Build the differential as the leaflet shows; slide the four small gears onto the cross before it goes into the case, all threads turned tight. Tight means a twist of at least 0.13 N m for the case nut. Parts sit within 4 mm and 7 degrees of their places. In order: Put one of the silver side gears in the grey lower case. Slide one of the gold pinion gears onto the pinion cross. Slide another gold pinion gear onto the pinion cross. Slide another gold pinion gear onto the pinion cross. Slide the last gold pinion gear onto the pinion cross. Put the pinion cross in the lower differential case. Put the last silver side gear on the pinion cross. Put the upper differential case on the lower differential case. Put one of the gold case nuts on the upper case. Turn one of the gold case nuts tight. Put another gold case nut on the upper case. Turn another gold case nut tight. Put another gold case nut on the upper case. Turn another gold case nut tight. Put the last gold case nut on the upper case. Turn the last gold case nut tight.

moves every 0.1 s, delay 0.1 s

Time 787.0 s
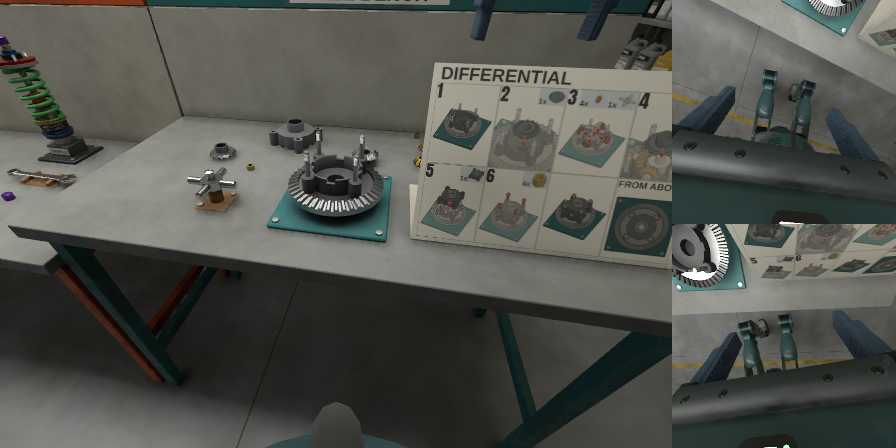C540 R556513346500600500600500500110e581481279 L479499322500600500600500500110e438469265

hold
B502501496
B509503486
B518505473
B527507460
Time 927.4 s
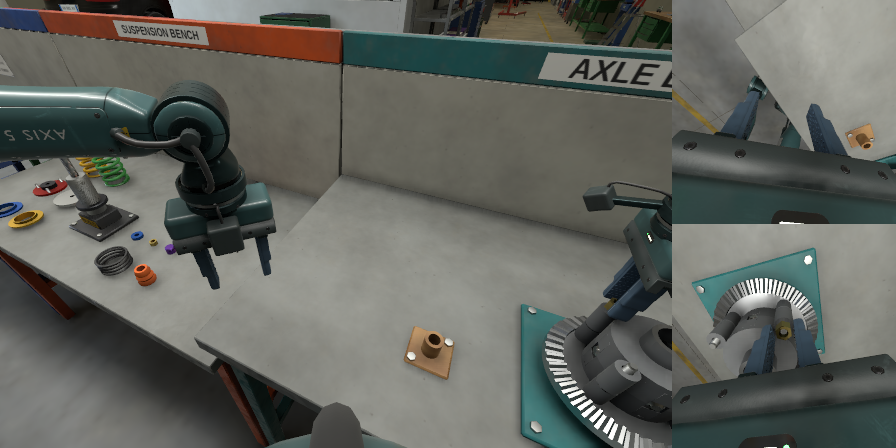C540 R597586309500600500544500590024e636537246 L469580317500600500593500536058e398519292

R500500500500496500500
R500500500500476500500
R500500500500455500500
R500500500500445500500
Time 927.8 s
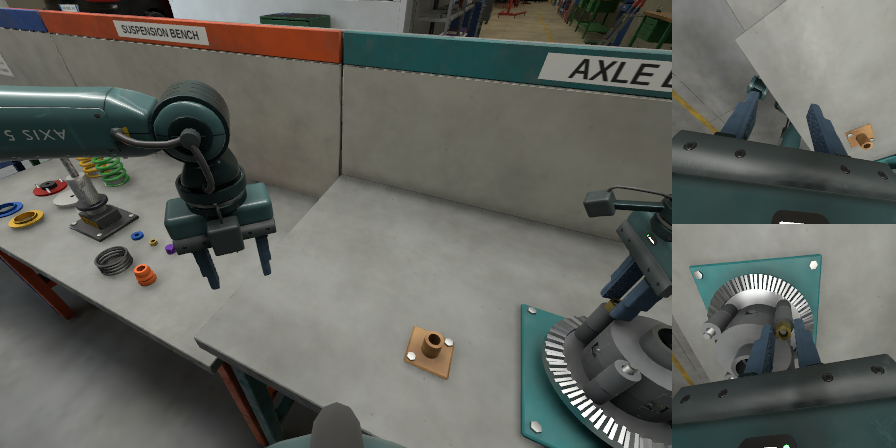C540 R597586309500600500521500598024e636537246 L469580317500600500593500536058e398519292

R500500500500442500500
R500500500500443500500
R500500500500444500500e499497499
R500500500500443500500
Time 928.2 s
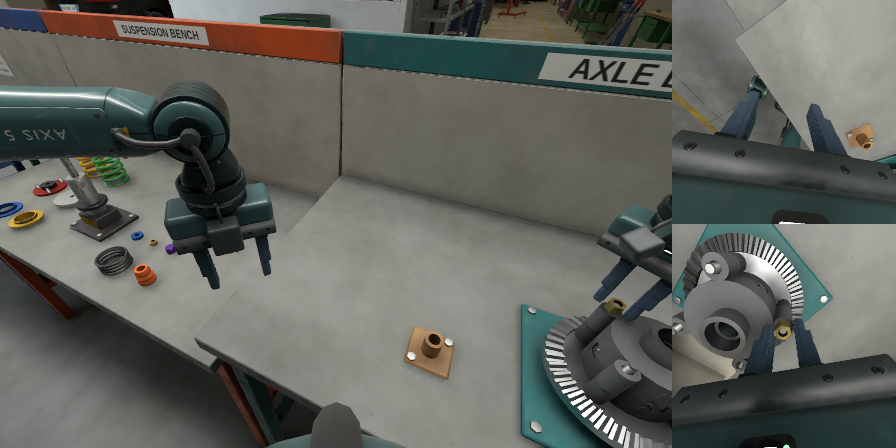C540 R597586309500600500438500578024e636538245 L469580317500600500593500536058e398519292

R500500500500444500500
R500500500500443500500
R500500500500443500500
R500500500500442500500
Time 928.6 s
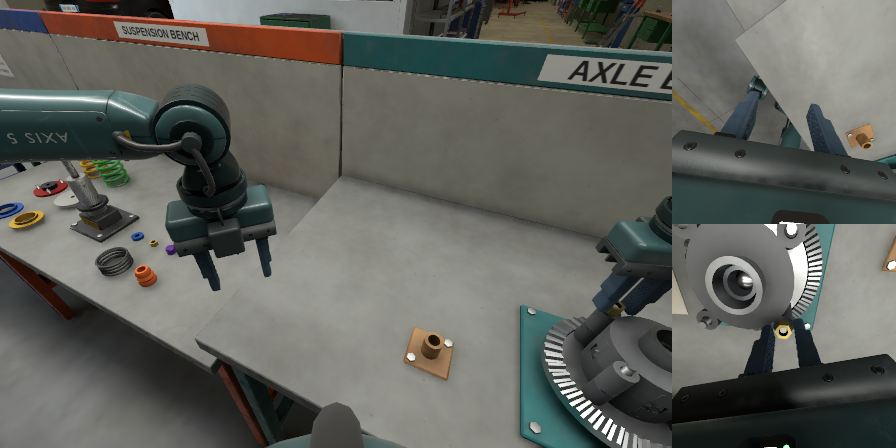C540 R597587309500600500400500492024e636538245 L469581317500600500593500536058e398520292

R500500500500443500500
R500500500500443500500
R500500500500444500500
R500500500500443500500
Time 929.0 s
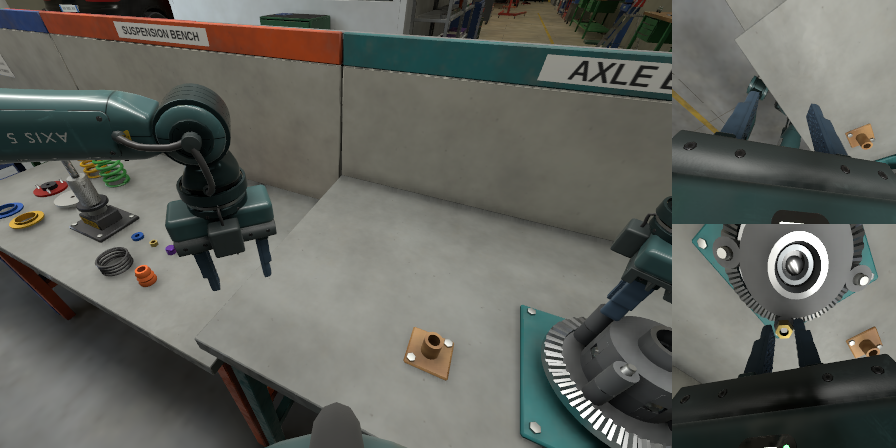C540 R597587309500600500442500419024e636538245 L469581317500600500593500536058e398520292

R500500500500443500500
R500500500500444500500
R500500500500443500500e500497500 Le500500499
R500500500500443500500
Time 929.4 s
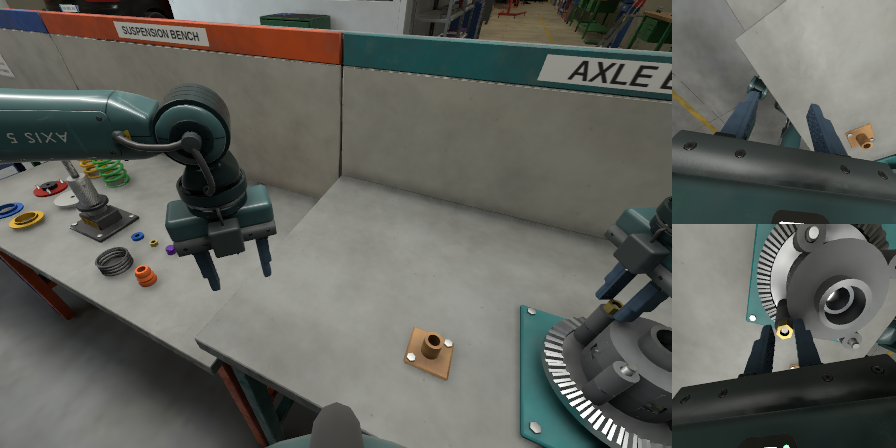C540 R597587309500600500525500403024e636538245 L469580317500600500593500536058e398519292

R500499501500443500500
R500501500500443500500
R500500500500443500500
R500500500500442500500
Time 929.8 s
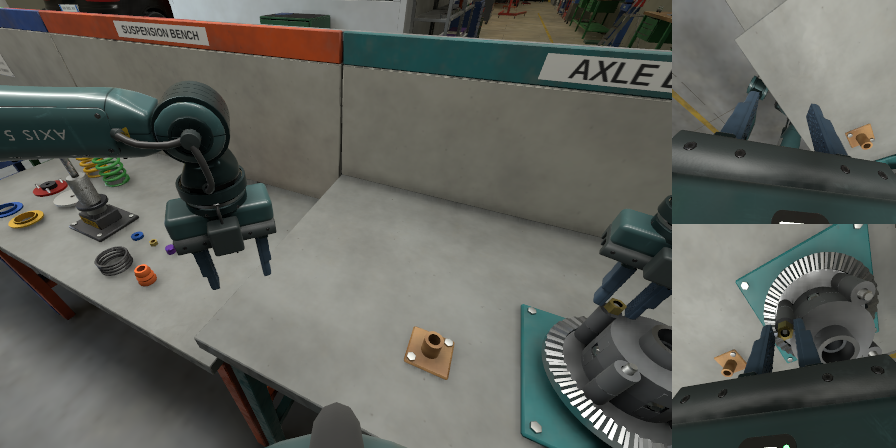C540 R597586309499600500585501447024e636537245 L469580317500600500593500536058e398519292

R500500500500447500476
R500500500500467500500
hold
hold
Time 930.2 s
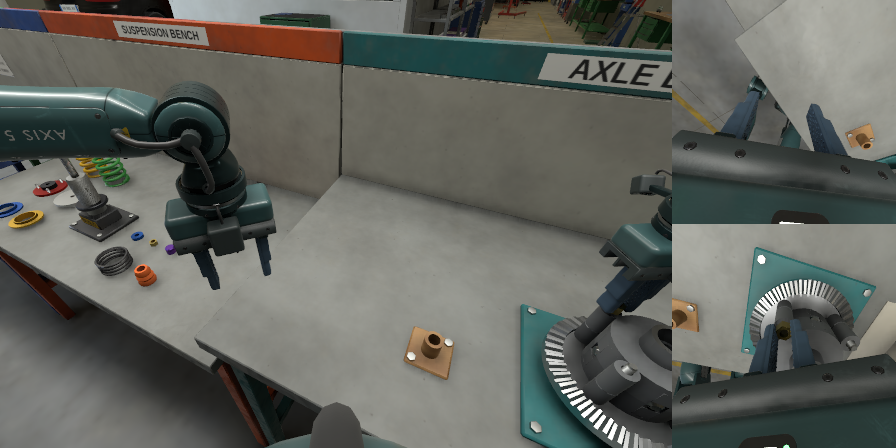C540 R597586309500600500600500506016e636538245 L469580317500600500593500536058e398519292

R500500500500504500500
R500500500500524500500
R500500500500546500500
R499500500500555500500
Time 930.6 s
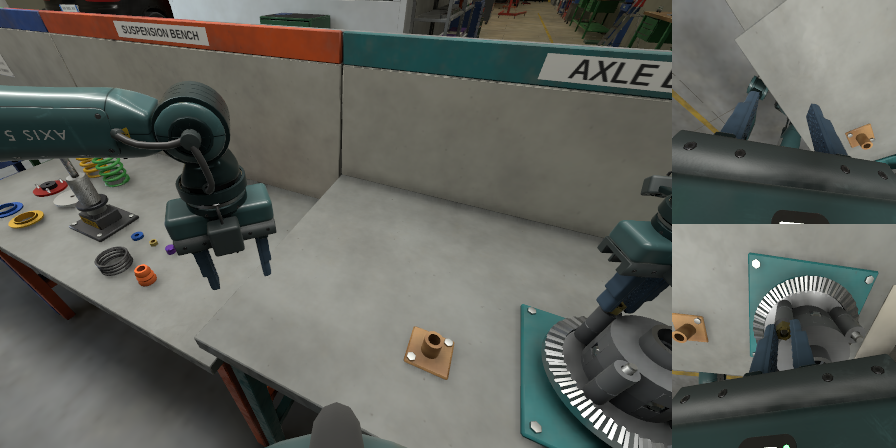C540 R597586309500600500598500480016e636538245 L469580317500600500593500536058e398519292

R499500500500556500500
R499500500500557500500e500496500 Le501500500
R499500500500557500500
R499500500500556500500
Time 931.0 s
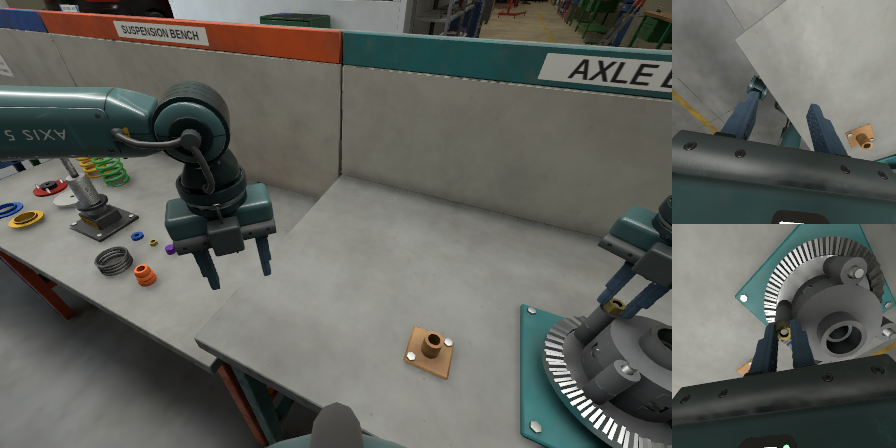C540 R597586309500600500549500413016e636537245 L469580317500600500593500536058e398519292

R499500501500557500500
R499500501500557500500
R499500501500557500500
R499500501500557500500
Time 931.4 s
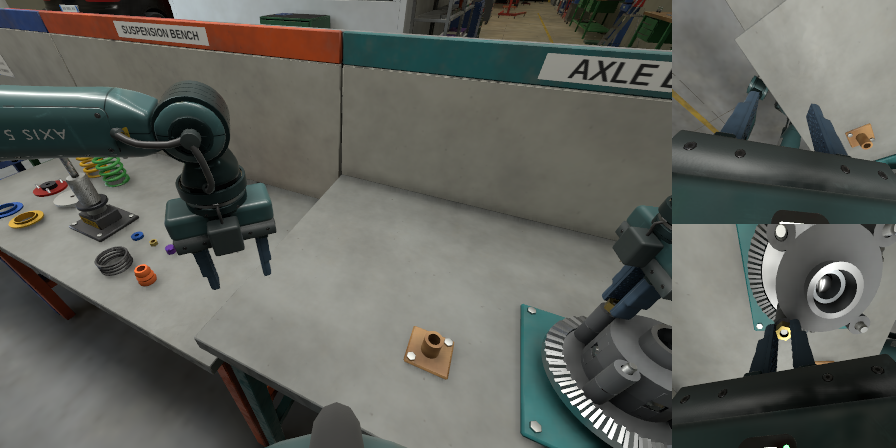C540 R597586309500600500464500407016e636537245 L469580317500600500593500536058e398519292

R499500501500557500500
R499500502500557500500
R499500502500556500500
R499500502501556500500
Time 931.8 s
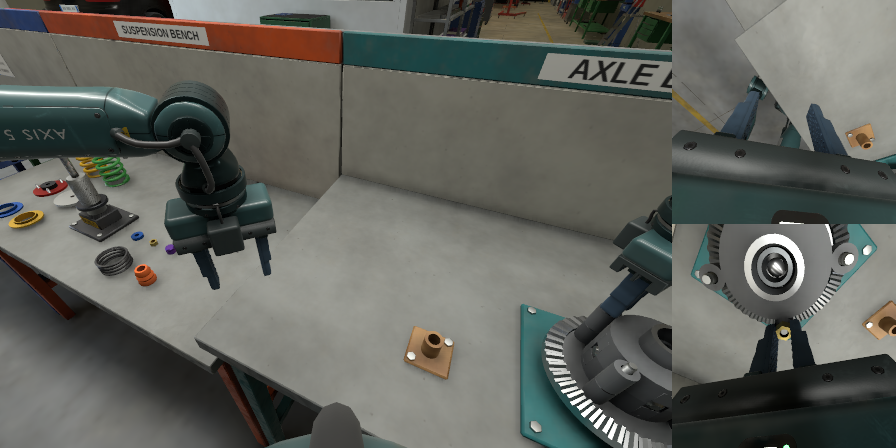C540 R597586309500600499406500467016e636538245 L469580317500600500593500536058e398519292

R499500502501557500500
R500500502501557500500e500496500 Le501500500
R500500502501558500500
R500500502500557500500
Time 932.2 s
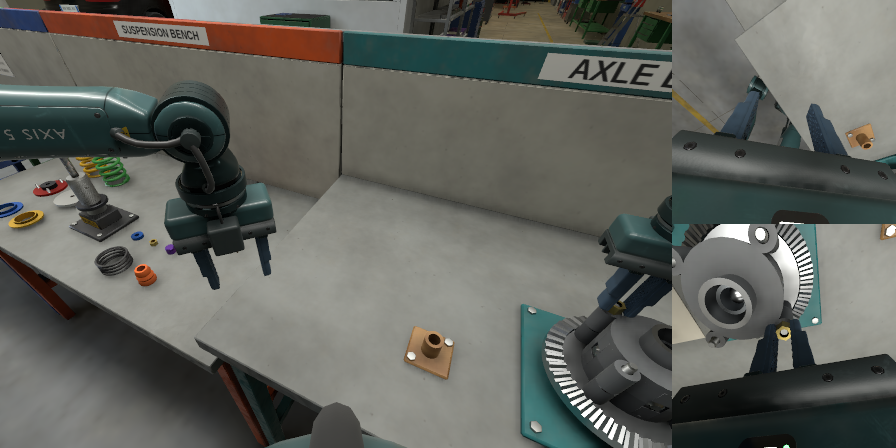C540 R597586309500600500414500551016e636537245 L469580317500600500593500536058e398519292

R500500502500557500500
R500500502500557499500
R501500502500557499500
R501500501500557500500
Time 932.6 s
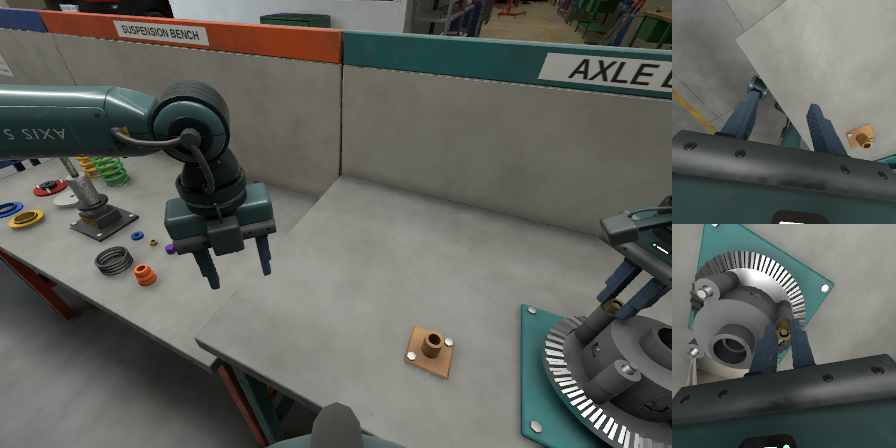C540 R597586309500600500495500600016e636537245 L469580317500600500593500536058e398519292

R501500501500553500500
R501500501500533500500
R501500501500512500500
hold
